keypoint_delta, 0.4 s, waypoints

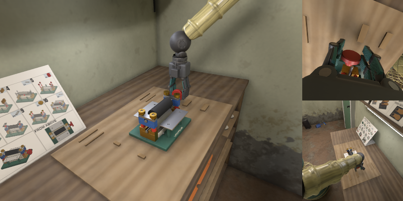R 110 379 745, 0 100 0, 82 0 -57, 53. Base. Camera 464, -3 48 87, 100 5 0

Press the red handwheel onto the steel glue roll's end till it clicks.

R506518478509501494494500505 B500500500
